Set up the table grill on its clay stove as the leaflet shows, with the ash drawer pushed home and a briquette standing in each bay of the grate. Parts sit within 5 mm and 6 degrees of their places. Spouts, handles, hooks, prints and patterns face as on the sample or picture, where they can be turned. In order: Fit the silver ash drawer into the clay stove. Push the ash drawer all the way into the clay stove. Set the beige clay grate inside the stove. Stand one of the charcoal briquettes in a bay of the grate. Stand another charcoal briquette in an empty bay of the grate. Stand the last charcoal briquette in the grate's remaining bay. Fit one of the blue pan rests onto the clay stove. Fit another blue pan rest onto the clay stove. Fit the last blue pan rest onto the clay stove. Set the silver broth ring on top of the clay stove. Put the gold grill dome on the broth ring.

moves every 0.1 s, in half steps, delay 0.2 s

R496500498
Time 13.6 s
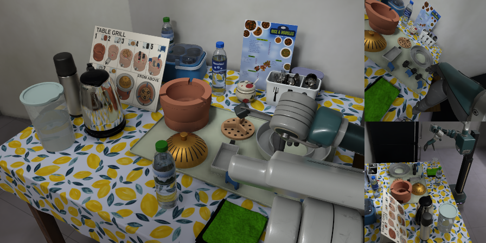C537 R554640394500600500541500591096t515488623i521606624m504606625r487607622l472604602e616607331

hold
Ri501500500r500489501l500498501
R498498500i502500500m501500500r500458494l502476507
Rm502500500r502436467l506446496
Rm502500500r503448447l507438468
Ri501500500r502475456l504461454
Rr501496478l502488462
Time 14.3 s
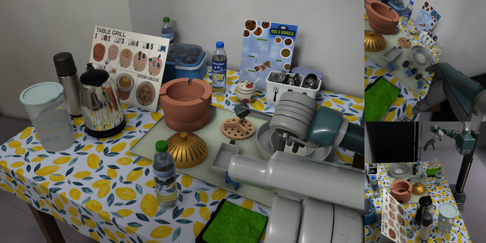C537 R554640394500600500541500591096t515488623i523605624m505606625r488564615l474579609e616607331

hold
Rr500501495l501500494
R496494500
R496480500r500500498e500482500
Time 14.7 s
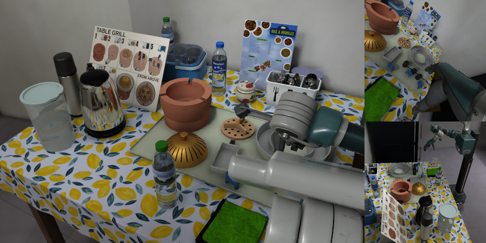C537 R554640394500600500541500591096t515488623i524605624m506606625r490539571l479539562e616607331

R496464498r500500499e500466500
R498452498e500458500
R498452498e500458500
R498454500e500458500
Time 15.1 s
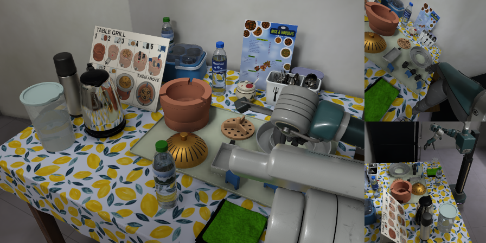C537 R554636394500600501541500591096t515488623i524605624m506606625r490540567l479539560e615603331

R496462500e500462500
R496478498e502472500
hold
hold
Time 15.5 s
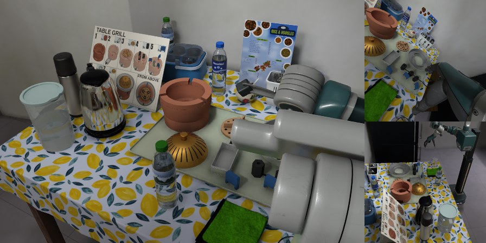C537 R554626394500600501541500591096t515488623i524605624m506606625r490540567l479539560e615594331

hold
hold
hold
R496498500 B501501502
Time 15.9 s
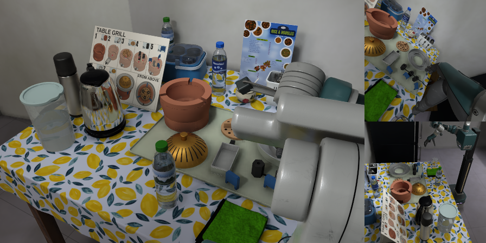C537 R554625394500600500541500591096t515488623i524605624m506606625r490540567l479539560e616592331

B505504507
B511509515
B517514523
B522519531
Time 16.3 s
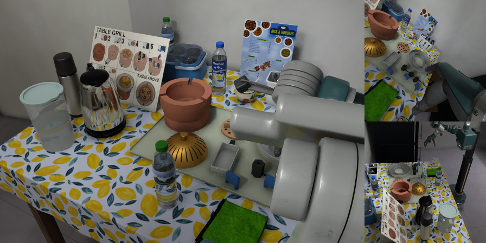C537 R552625395500600501540499592096t515488623i524605624m506606625r490540567l479539560e615592332

B527524539
B531528546
B534532551
B538535556
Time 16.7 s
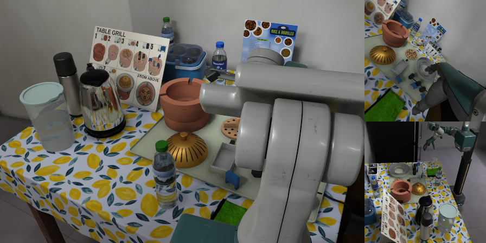C537 R535625412500600500530500595096t515488623i524605624m506606625r490540567l479539560e605592352

B541539561
B544541566
B546544570
B548545572
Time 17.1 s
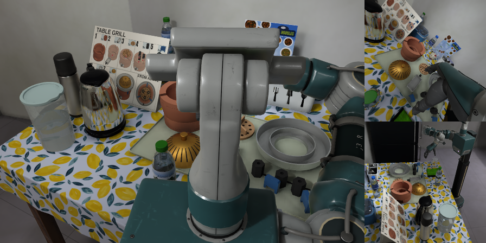C537 R502625434500600500513500599096t515488623i524605624m506606625r490540567l479539560e583592387

B549546573
B549547574
B549547575
B549547574
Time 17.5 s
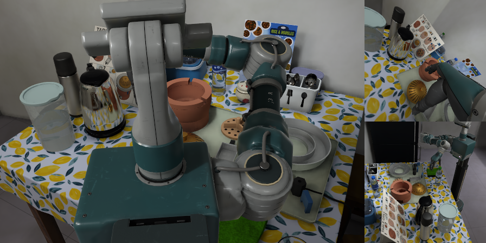C537 R456625454500600500491500600096t515488623i524605624m506606625r490540567l479539560e546592424

B548545572
B546543569
B544541565
B541539561
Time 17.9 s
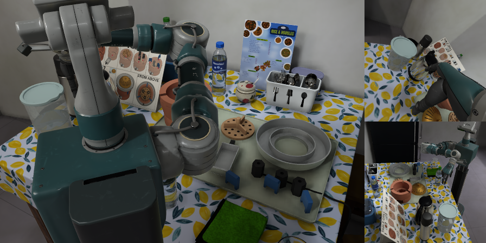C537 R406625463500600500469500595096t515488623i524605624m506606625r490540567l479539560e500592454

B538535556
B534531551
B530527545
B526523538
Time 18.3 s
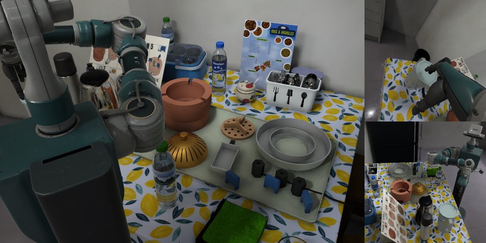C537 R365625461500600500453500588096t515488623i524605624m506606625r490540567l479539560e458592471

B521518530
B516514523
B511509515
B505504507
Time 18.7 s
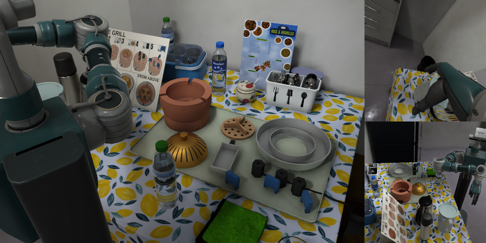C537 R341625457500600500443500582096t515488623i524605624m506606625r490540567l479539560e430592477

hold
hold
R514498501500502500500t500504501i500493501m500496500 B500500500
R527500509500506500500t500509501i500488501m500491500
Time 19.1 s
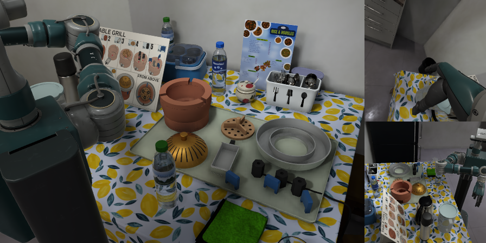C537 R337625456500600500442500581096t515488623i524605624m506606625r490540567l479539560e423592478

R553502517500512500500t500511501i500486501m500488500
R578506523500516500500t500513500i500488500m500488500e569490515
R600512530500520500500t500512500i500489500m500488500e593484515
R613518533500522500500t500513500i500489500m500488500
